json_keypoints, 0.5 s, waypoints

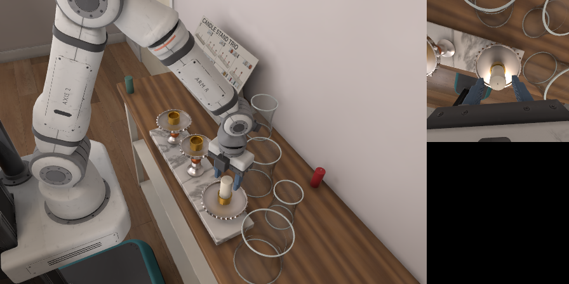R 435 -137 183, 0 0 -100, 40 -91 0, 54. Base. Camera 117 -595 865, 36 62 -70, 89 -45 6
{"arm": {"points": [434.3, -137.5, 302.8, 419.7, -103.7, 182.8, 449.5, -171.2, 182.8]}, "base": [0.0, 0.0, 0.000]}

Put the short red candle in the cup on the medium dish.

{"arm": {"points": [510.3, -139.1, 339.2, 478.9, -119.2, 219.3, 536.2, -165.6, 219.2]}}
